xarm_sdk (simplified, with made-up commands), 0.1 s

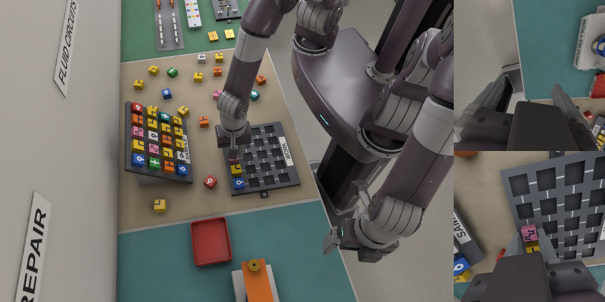R 394 9 49, 0 0 -100, -98 18 0, 35. L 266 401 167, -1 -1 -100, 91 -42 0, 94. Base. Camera 572 498 868, -17 -52 -84, -94 34 -2
right.set_servo_cartesian([394.2, 9.1, 49.1, -179.9, 0.1, -100.1])
right.set_gripper_position(316)
left.set_servo_cartesian([266.4, 400.6, 166.9, -179.9, 0.8, 64.9])
left.set_gripper_position(850)
base.move(0.0, 0.0, 0.0)

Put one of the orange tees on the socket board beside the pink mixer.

right.set_servo_cartesian([389.5, -11.2, 72.3, -180.0, 0.1, -100.4])
left.set_servo_cartesian([266.2, 400.6, 166.9, -179.9, 0.8, 64.9])
base.move(-0.1, -0.1, 0.0)
